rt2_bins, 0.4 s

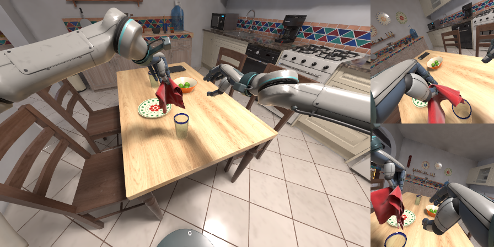R 562 -106 324, 44 55 -70, 81 8 57, 45, tips 15 17 122, 21 77 123, 4 78 123, -13 79 120, -28 80 107. L 603 49 332, 16 -29 -94, -98 4 -17, 0, tips 15 -38 123, 21 -52 120, 3 -49 124, -13 -48 119, -27 -49 106. Camera 132 -3 539, 73 -3 -69, -4 -100 0

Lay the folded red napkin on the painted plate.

0 142 129 136 150 99 101 130 128 128 128 128 128 128 128 128 128 128 128 128 128 128 128 156 132 130 121 141 166 255 128 128 128 128 128 128 128 128 128 128 128 128 128 128 128
